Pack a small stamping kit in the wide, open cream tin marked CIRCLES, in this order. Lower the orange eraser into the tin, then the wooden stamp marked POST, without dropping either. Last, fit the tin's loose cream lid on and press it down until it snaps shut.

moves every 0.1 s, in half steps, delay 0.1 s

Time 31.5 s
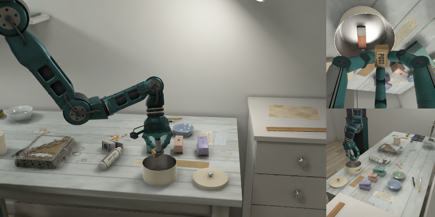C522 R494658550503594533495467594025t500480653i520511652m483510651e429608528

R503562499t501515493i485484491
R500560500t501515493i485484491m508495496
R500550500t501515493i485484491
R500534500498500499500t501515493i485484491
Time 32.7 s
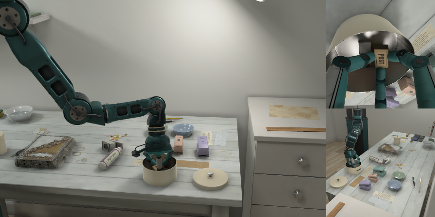C522 R494675550503595532495468595025t500480653i520511652m483510652e429608528

Ri501500500m499500500
Rt500499500i501501500m499501500
Rt500499499i501501499m498501499
Rt500498499i502501499
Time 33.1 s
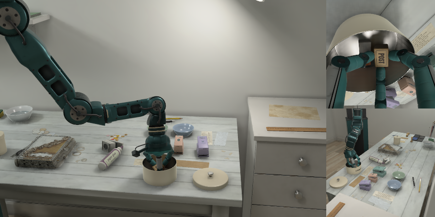C522 R494675550503595532495468595029t500478653i522513653m482511652e429608528

Rt500498500
hold
Ri502501500
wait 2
R503480495i503502501
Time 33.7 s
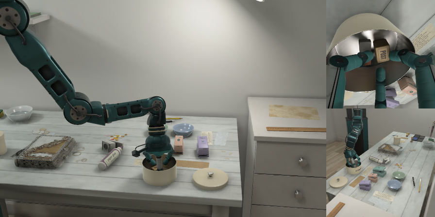C522 R494675550503595533496468595032t500476653i522513651m480511651e429608528

R507456490500502500500
R525436486498500499500t500498500i500500501m499500501
R539428484496492498500t500499500i498499500m499501501
R548434484495480497500i497498500
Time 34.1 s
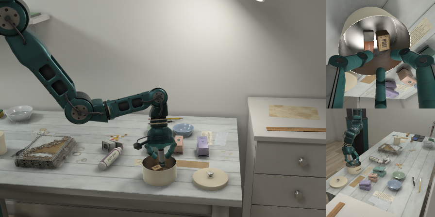C522 R498665547503595532495468595035t500475653i524514653m480512652e430607528

R549448486491470496500
R546460489489464495500m499501500
R542466492489462495500
R541472494489464495500
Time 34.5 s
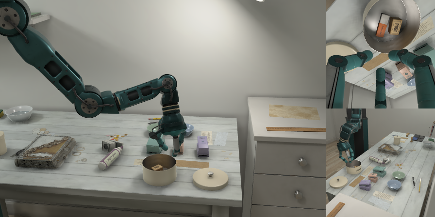C522 R508654544500597526473475593033t500475653i522513652m479512652e439602529

R539476493490464493500
R538478494492464494500
R538478494491464496500
R538478494489464495500
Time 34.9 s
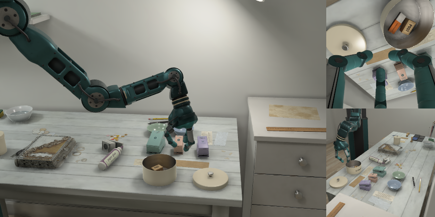C522 R516649542497598519448483584034t500475653i522513652m478513652e444598530

R539480493490464493500
R541480494492464494500
R541480494491464496500
R543478494489464495500
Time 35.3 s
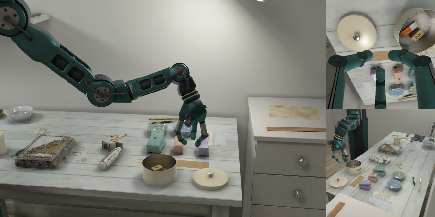C522 R525645541497599511427490567034t500475653i522513652m478513652e449594531

R546478494490466493500
R546476492492468494500
R546474492493470496500
R543478494493476496500
